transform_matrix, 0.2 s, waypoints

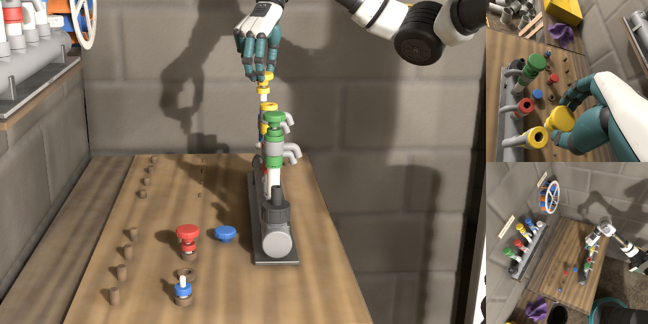R 486 -457 313, 0 0 -100, 53 85 0, 35, tips 16 20 125, 24 70 125, 6 70 125, -10 43 56, -22 41 51. Base. Camera 562 765 552, -3 -94 -33, -100 3 0
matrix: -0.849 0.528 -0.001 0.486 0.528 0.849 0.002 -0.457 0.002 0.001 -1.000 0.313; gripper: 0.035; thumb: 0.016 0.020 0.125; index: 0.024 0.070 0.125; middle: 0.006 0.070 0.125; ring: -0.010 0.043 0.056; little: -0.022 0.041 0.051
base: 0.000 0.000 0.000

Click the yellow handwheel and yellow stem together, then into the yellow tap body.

matrix: -0.865 0.501 -0.003 0.475 0.501 0.865 0.004 -0.475 0.004 0.002 -1.000 0.311; gripper: 0.019; thumb: 0.017 0.040 0.120; index: 0.023 0.059 0.123; middle: 0.006 0.060 0.122; little: -0.021 0.041 0.052
base: 0.000 0.000 -0.001
